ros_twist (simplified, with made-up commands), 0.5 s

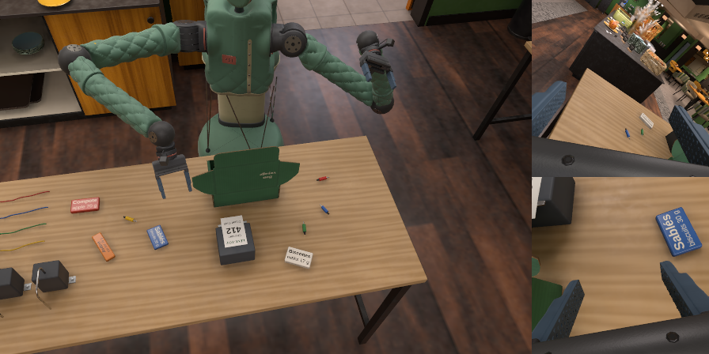R 915 -186 113, 61 22 -76, 36 -93 1, 82. L 530 547 302, 99 14 -10, 17 -89 43, 110. Base. Camera 1783 80 1423, -58 3 -81, 0 100 4

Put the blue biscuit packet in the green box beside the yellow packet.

right_twist: {linear: {x: 0.182, y: -0.119, z: -0.016}, angular: {x: 0.07, y: -0.06, z: 0.21}}
right_gripper: {position: 0.082}
left_twist: {linear: {x: 0.001, y: 0.001, z: -0.001}, angular: {x: 0.00, y: 0.00, z: 0.00}}
left_gripper: {position: 0.110}
cmd_vel: {linear: {x: 0.000, y: 0.000}, angular: {z: 0.000}}
